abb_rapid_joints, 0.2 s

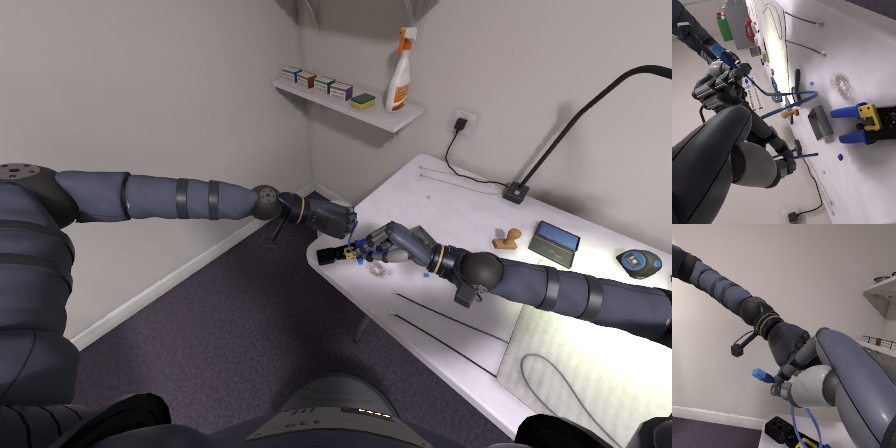R joints 58 66 -89 128 54 10 36, 397 -43 914, 3 82 -58, 61 44 66, 0, tips 15 40 126, 18 52 126, 6 45 63, -10 44 56, -22 42 50. L joints 91 41 -112 109 -30 11 38, 512 -18 887, 67 -54 -51, 63 78 1, 0, tips 15 -41 124, 16 -53 125, 6 -45 64, -10 -43 56, -22 -42 51. Torso joints 615. Base. Head 2 50. Camera 128 3 1323, 65 3 -76, 4 -100 0
T_ROB_R: MoveAbsJ [57.6,65.9,-89.1,128.0,53.6,10.4,36.4], vmax, fine, tool0;
T_ROB_R: g_MoveTo 0.0;
T_ROB_R: Set_thumb [15.3,40.1,125.7];
T_ROB_R: Set_index [17.8,51.8,125.9];
T_ROB_R: Set_middle [6.3,44.7,62.6];
T_ROB_R: Set_ring [-10.4,43.5,56.1];
T_ROB_R: Set_little [-22.0,42.1,50.5];
T_ROB_L: MoveAbsJ [91.1,40.7,-112.4,109.1,-30.0,10.6,38.5], vmax, fine, tool0;
T_ROB_L: g_MoveTo 0.0;
T_ROB_L: Set_thumb [14.6,-40.7,124.3];
T_ROB_L: Set_index [16.4,-53.1,125.3];
T_ROB_L: Set_middle [6.2,-44.5,63.5];
T_ROB_L: Set_ring [-10.0,-42.8,56.3];
T_ROB_L: Set_little [-22.2,-42.1,51.3];
Set_torso [615.3];
Set_base [0.0,0.0,0.0];
Set_head [2.4,49.6];

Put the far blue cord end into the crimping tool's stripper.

T_ROB_R: MoveAbsJ [62.0,64.3,-98.0,126.6,44.8,13.4,38.0], vmax, fine, tool0;
T_ROB_R: Set_thumb [18.2,54.5,120.7];
T_ROB_R: Set_index [19.1,38.4,121.2];
T_ROB_R: Set_middle [6.4,44.7,62.6];
T_ROB_R: Set_ring [-10.6,43.7,56.1];
T_ROB_R: Set_little [-21.7,42.1,50.4];
T_ROB_L: MoveAbsJ [88.1,40.1,-108.7,104.0,-29.4,21.5,35.3], vmax, fine, tool0;
T_ROB_L: Set_thumb [16.2,-50.5,121.0];
T_ROB_L: Set_index [18.3,-44.1,122.4];
T_ROB_L: Set_middle [6.2,-44.5,63.4];
T_ROB_L: Set_ring [-10.0,-42.3,56.3];
T_ROB_L: Set_little [-21.9,-42.1,51.2];
